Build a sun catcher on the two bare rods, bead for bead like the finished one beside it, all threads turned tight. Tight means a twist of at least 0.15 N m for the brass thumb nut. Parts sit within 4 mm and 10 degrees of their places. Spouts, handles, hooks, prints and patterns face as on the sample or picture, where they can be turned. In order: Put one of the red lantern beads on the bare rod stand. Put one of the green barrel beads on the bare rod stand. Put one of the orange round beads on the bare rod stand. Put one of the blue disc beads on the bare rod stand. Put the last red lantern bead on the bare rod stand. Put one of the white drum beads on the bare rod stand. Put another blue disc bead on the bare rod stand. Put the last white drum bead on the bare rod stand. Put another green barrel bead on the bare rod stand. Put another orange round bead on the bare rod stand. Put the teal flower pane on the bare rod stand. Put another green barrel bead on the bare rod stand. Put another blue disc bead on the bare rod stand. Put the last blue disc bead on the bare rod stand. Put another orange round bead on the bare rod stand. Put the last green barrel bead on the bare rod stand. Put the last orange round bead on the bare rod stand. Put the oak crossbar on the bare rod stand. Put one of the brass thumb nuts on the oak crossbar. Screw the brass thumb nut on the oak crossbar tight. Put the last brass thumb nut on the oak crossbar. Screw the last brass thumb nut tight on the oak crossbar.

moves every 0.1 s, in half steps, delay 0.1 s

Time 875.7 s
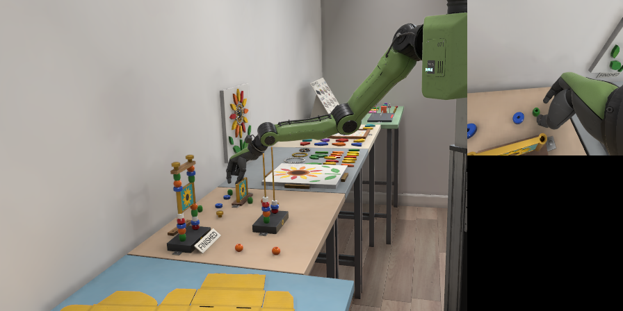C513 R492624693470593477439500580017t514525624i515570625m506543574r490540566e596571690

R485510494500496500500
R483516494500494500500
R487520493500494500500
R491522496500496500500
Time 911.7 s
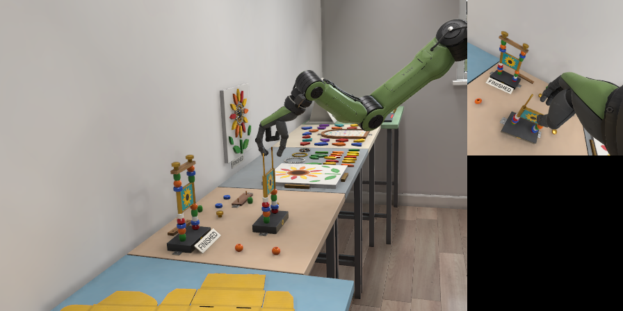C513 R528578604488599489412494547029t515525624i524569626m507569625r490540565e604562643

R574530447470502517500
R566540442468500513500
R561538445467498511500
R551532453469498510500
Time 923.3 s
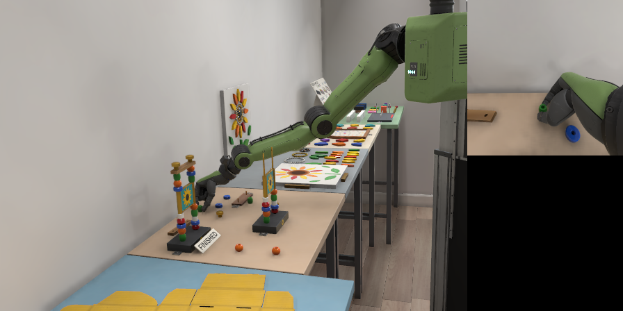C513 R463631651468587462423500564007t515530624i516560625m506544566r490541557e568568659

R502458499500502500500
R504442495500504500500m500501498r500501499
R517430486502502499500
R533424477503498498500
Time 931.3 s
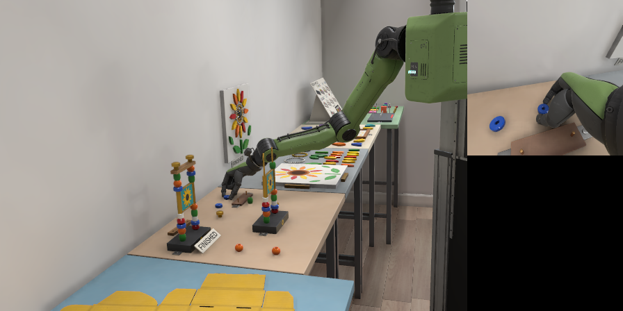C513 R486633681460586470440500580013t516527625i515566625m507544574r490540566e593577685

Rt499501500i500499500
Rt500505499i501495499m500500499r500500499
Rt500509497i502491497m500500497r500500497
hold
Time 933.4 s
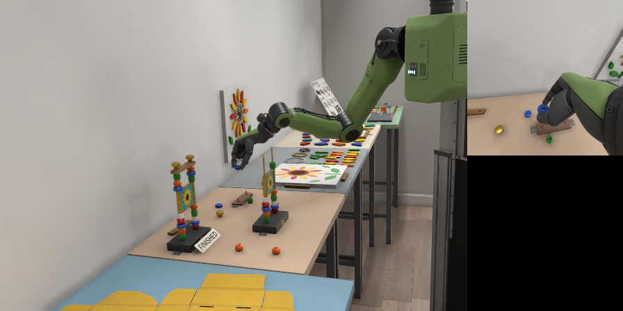C513 R500596657465589471432497574011t516529625i515565626m507544565r490542558e597579685

R544432423499480498500m500500498
R544432423497480499500
R545430422497480499500
R546432423497478499500t501510497i501492498r500501499
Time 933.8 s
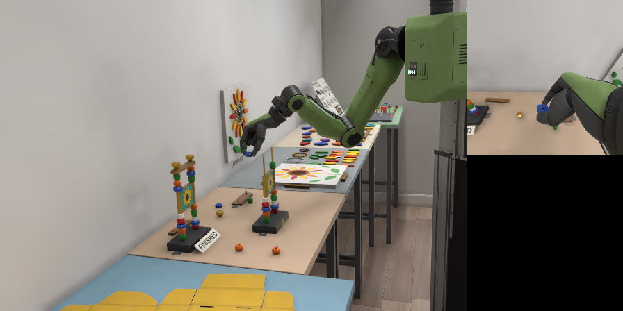C513 R509582642469589467423497564011t516528625i516564625m507545563r490543557e595582675

R546434423496476500500
R546442423494476501500
R542462428493476499500
R536486438493480499500t501509498
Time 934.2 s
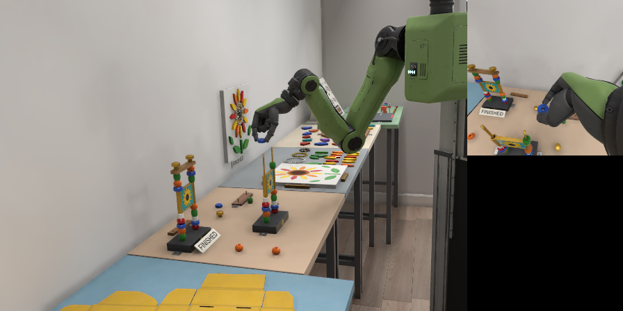C513 R520569625476588458413499549011t516528624i516564625m507545563r490544556e592584661

R523508459496486500500t501506499i500495499m500500501r500499501
R513522481t501505499i500496499m500500503r500498502
R504518495498498501500m500500504r500498503
Rr500499503
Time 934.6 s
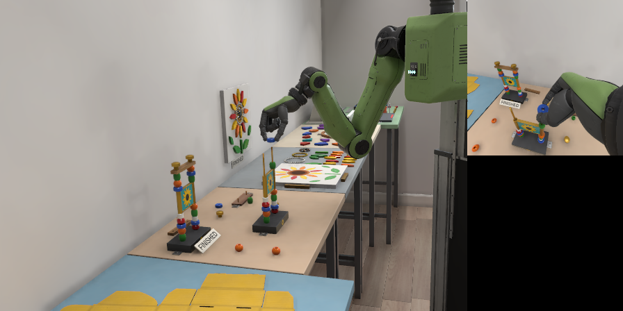C513 R523571620478587455410500543011t516528625i515565626m507544565r490542557e597587657

R499502498500500500500t500505499
hold
hold
R499504498500498500500m499499501r500500501
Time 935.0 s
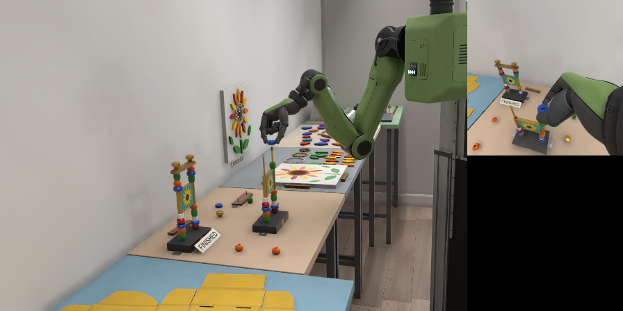C513 R523572620478586455410500543012t516528625i515565626m507544567r490542560e597587657

R499510498499498503500
R499518498
R500524500501498502500
R500536500
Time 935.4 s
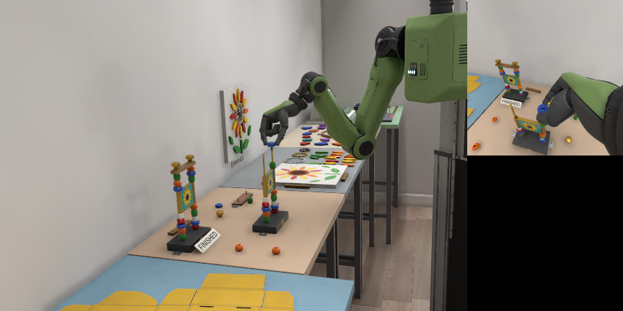C513 R523574619478586454409499542011t516528625i515565626m506543568r490542560e600588658

R500550500500498500500
R500552500500498500500
R500542500500498500500
R500524500
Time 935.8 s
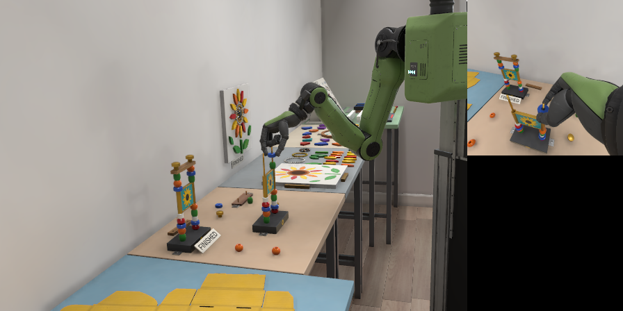C513 R523584619479586454408499540011t516528625i515565625m506543568r490542561e607590660

hold
hold
hold
R500498500t500503499i500497499
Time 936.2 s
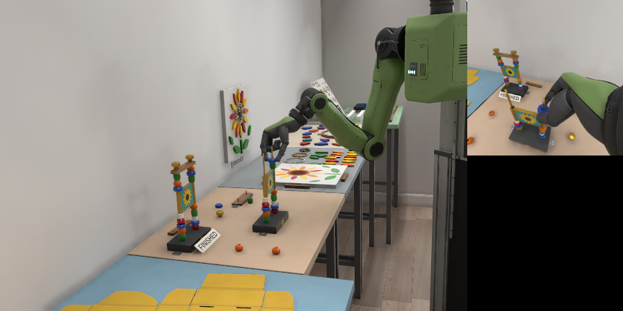C513 R523586619479586454408499540011t516528625i515565625m506543568r490542561e608590661

R501496502t501500500i500499500
R507494517504502500500t500498500i500502500
R511496535509504500500t500497500i500503500
R496518558512510500500t500496500i500504500
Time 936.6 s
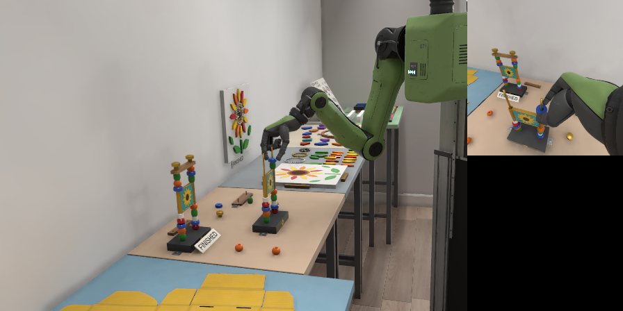C513 R524585623478588457409498541014t516526625i515566625m506543568r490542561e608589664

R472540573512514500500t499490500i500511500m500500502r500499502
R448556575507518501500t499491500i500510500r500499504
R431556569503522501500m500500502r500499504
R422556562500522500500m500500505r500500503
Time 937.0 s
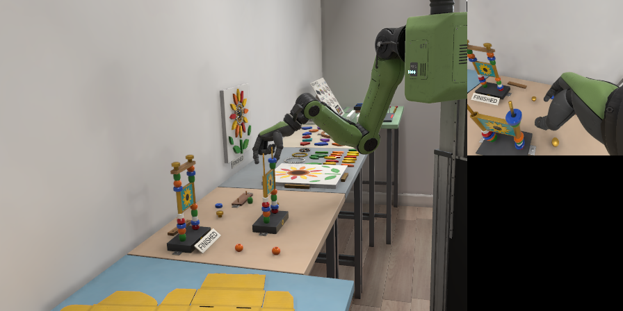C513 R515595637474590464414495552029t515517625i515577626m506543570r490540564e606586677

R420554561497522499500
R421554563496522500500r500500501
R422554565494522501500
R422554565494522501500
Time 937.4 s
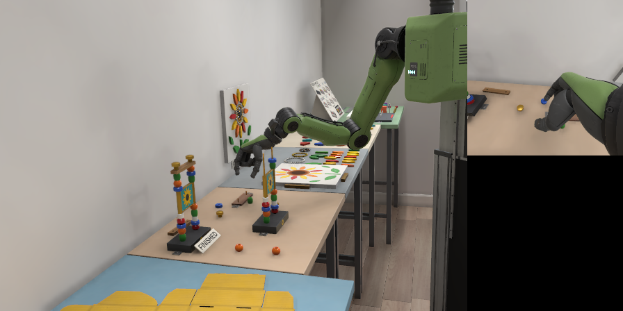C513 R497608651468589466425498566030t515516625i515578626m506543574r490540566e599582680

R424556561494520501500
R434558553494516501500
R449558545495510503500
R470550528497504502500
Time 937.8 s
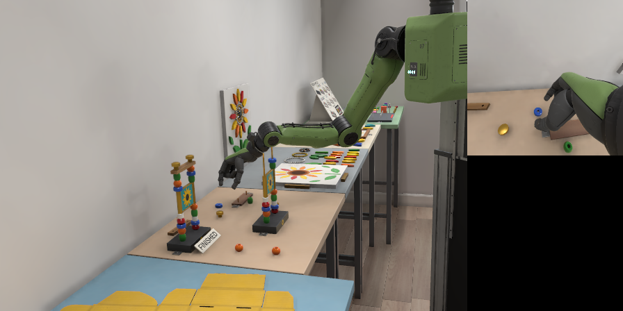C513 R485619660464587466431500572030t515516625i515578626m506543574r490540566e592580678

R487538514
R497520504
hold
hold
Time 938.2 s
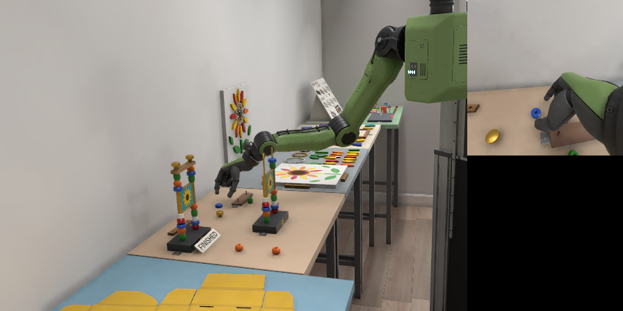C513 R483624662464587465431500572030t515516625i515578626m506543574r490540566e591580677

R491504496500498500500t500505500i500496500
R481510490500496500500t500504500
R477516488500494500500t500509499i500492499m500500497r500500498
R483522491t500502500i500498500m500500501r500500501
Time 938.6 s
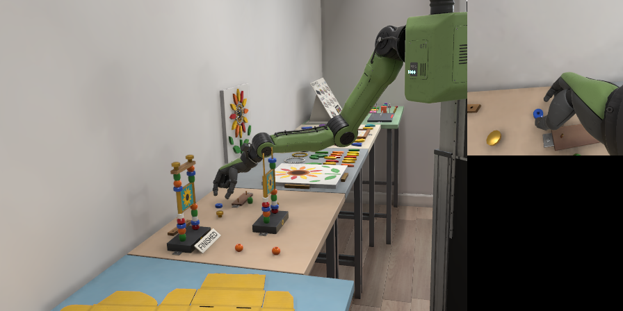C513 R480626660465587465429500570020t515522624i515572625m506543572r490540565e588579675

R490526494500496500500t500505499i500494499m500500499r500500499
R494528497500496500500t500498500i500501500m500500502r500500501
R497528499500496500500
R500526500
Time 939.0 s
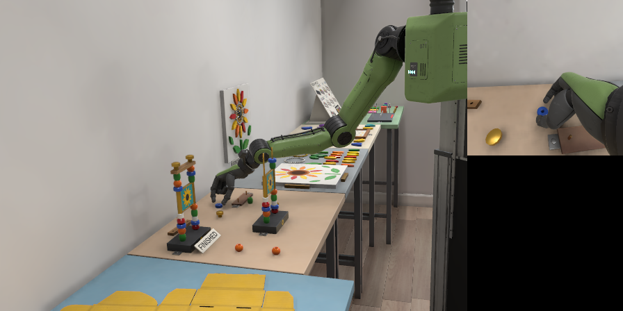C513 R479631659466587464427500569020t515522624i515572625m506543574r490540566e586579672

R502516499500498500500
hold
R501506502
Rt499498501
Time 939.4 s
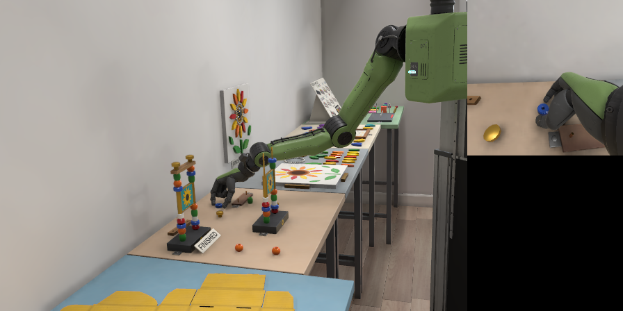C513 R479633659466587464427500568020t516523624i515572625m506543574r490540566e586579671

Rt499502500i499497500
R499504503t499503500
R499502503t500504500i500496500
Ri500495500
Rt500504500
Rt499504500i500496500
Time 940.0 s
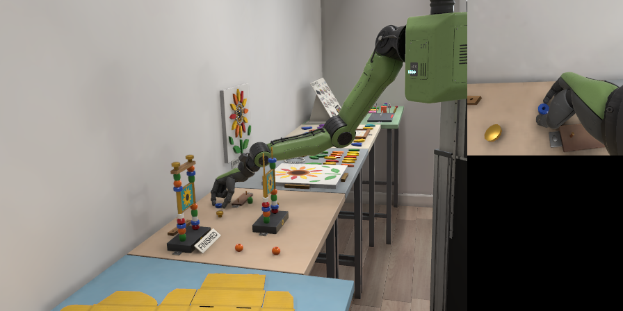C513 R479633659466587464427500568016t516525624i515568625m506543574r490540566e586579671

Rt499504500i500495500
Rt499504500i500495500
Rt499505500i500495500
Rt499503499i500496499
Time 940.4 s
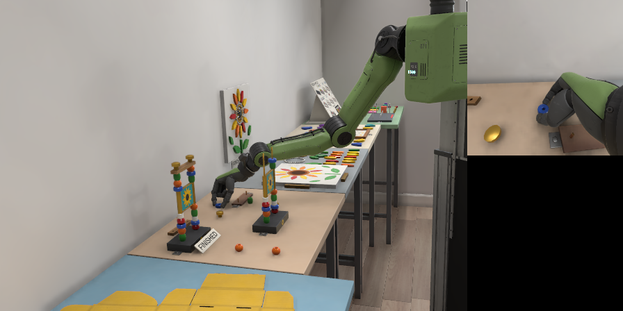C513 R479633659466587464427500568012t516528625i515565626m506543574r490540566e586579671

Rt500507498i501492498m500500497r500500498
R501504502t500509497i501491497r500500497
Rt500510497i501491497m500500497
Rt500510498m500500497r500500497
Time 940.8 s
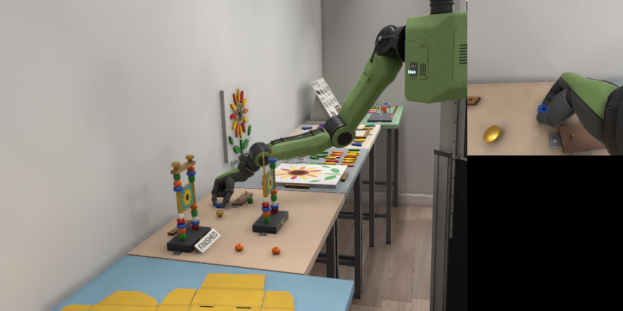C513 R479633659466587464427500568010t516528624i515564625m506543571r490540563e586579672

Rm500500497r500500497
R501500502m500500497
R500486500500502500500m500500497r500500497
R500468500500504500500t499508498i501492498m500500497
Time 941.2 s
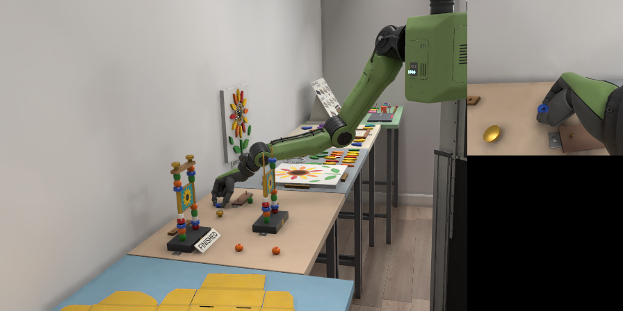C513 R479631659466587464427500569010t515528624i515564625m506543567r490540559e586579672

R502440492t500505499i501495499m500500497r500501498
R510424481502502499500m500501499
R520414461503496498500m500501501r500501501
R529416445504490500500m500500502
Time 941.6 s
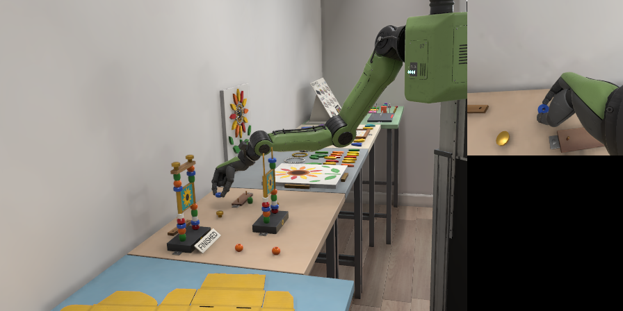C513 R481618656466587465428500569011t515528625i515564625m506544566r490541558e588579674

R535422432504486500500
R541428426503484498500t501507498i500493498
R542430424503482498500t502508498i501492498m500500499r500500499
R543432425502480499500t501509498i501491498m500501498
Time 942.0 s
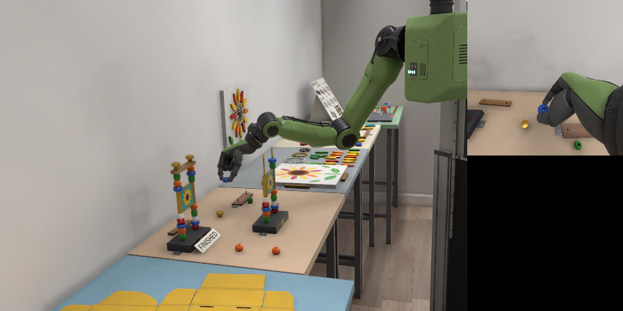C513 R490601640471589464420498559011t516528624i515564625m506544566r490542559e590581670

R542432424502480499500r500501498
R545432424500480500500m500501498r500501498
R545430424499480498500m500500498
R545432424499480498500t501510498m500500498
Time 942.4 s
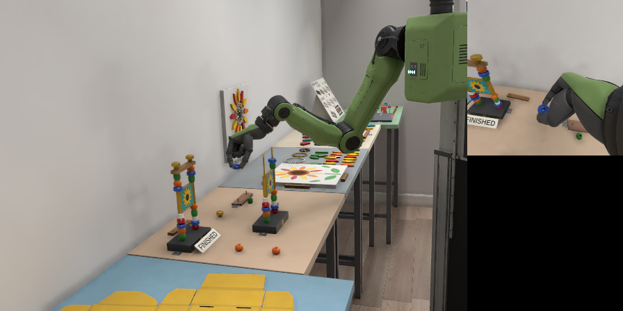C513 R498588627476589461413498549011t515528624i515564625m506545564r490543557e590583662

R543430425499478498500
R545434424497478499500
R545434424496476500500t501508498
R546440426496476500500t501507498i501492498
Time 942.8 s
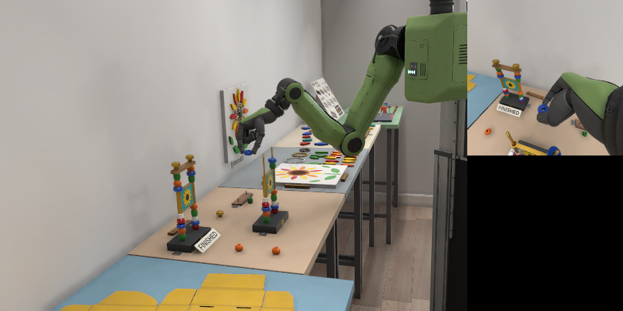C513 R509573610483588456406499533011t516528625i515564626m507545563r490543557e588583649

R541458431496478500500i501493498m500500501
R536482441495480498500t501505499i501495499m500500503r500499501
R524506461497488499500r500499502
R511520482497494499500m500499503r500499503
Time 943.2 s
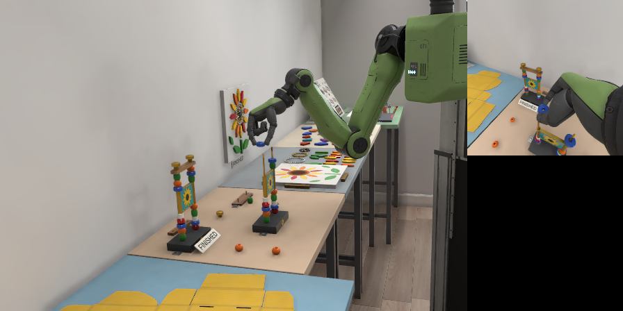C513 R515569601489587452403500522011t516528625i515564626m507544565r490542558e590583638

R502518495
hold
R500502500
R502502499
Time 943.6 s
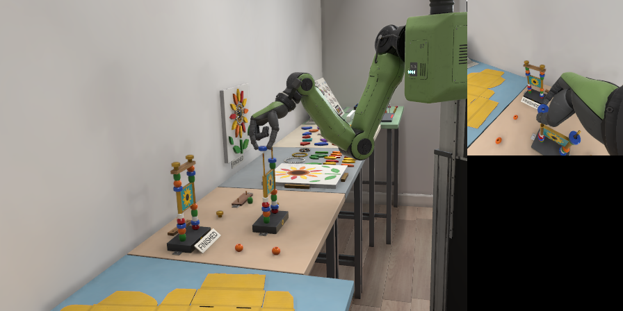C513 R515572600489587451402500522011t516528625i515565626m507543567r490541560e592584638

hold
R499504498501500497500
R498510497503498496500
R498516497
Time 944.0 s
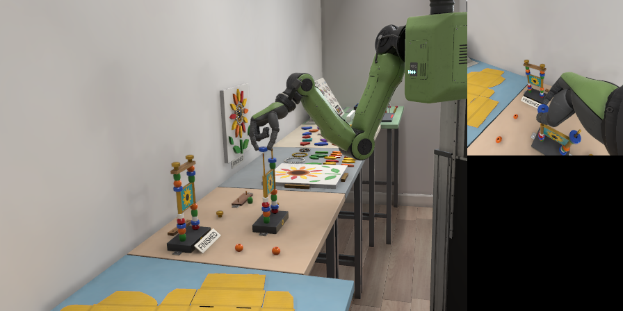C513 R515573600491587452402501521011t516528625i515565626m507543567r490541560e592583638

R499522498502498499500
R499522498506494499500
R499520498512488498500
R498518497517484497500
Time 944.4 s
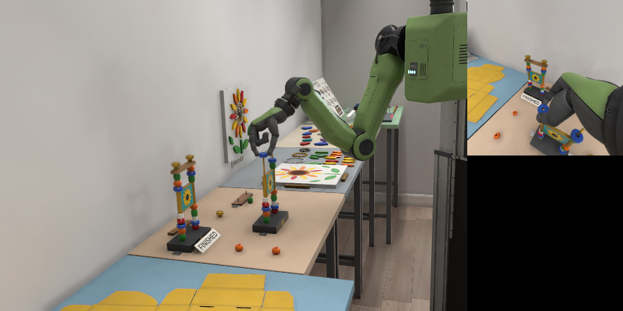C513 R515577599494589456401501517011t516528625i515565626m507543567r490541560e593584638

R498522497517484497500
R498536497511488499500
R499552498
R500556500
